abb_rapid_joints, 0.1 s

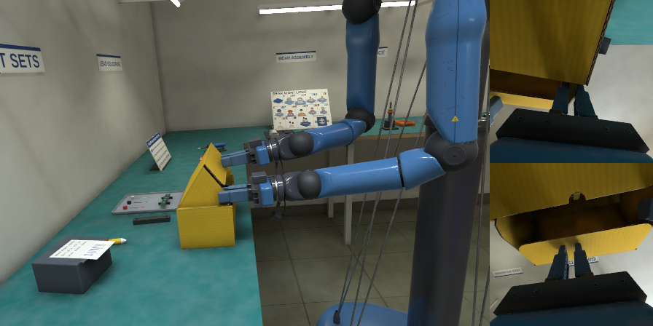R joints -40 -9 101 -74 -41 76, 531 -22 191, 99 0 -16, 0 100 0, 16. L joints -24 -13 90 -109 -27 114, 538 117 140, 100 3 -4, -3 100 -2, 16. Torso joints 753. Base. Camera 489 912 449, -1 -96 -28, -100 3 -6
T_ROB_R: MoveAbsJ [-39.8,-8.7,100.6,-73.7,-40.9,76.1], vmax, fine, tool0;
T_ROB_R: g_MoveTo 16.0;
T_ROB_L: MoveAbsJ [-24.0,-12.8,90.3,-109.3,-27.2,114.1], vmax, fine, tool0;
T_ROB_L: g_MoveTo 16.0;
Set_torso [753.0];
Set_base [0.0,0.0,0.0];

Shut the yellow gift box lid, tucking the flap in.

T_ROB_R: MoveAbsJ [-39.6,-8.7,100.6,-73.5,-40.9,76.0], vmax, fine, tool0;
T_ROB_R: g_MoveTo 16.2;
T_ROB_L: MoveAbsJ [-25.3,-15.0,92.5,-107.5,-28.3,112.5], vmax, fine, tool0;
T_ROB_L: g_MoveTo 15.9;
Set_base [-0.1,0.0,0.0];
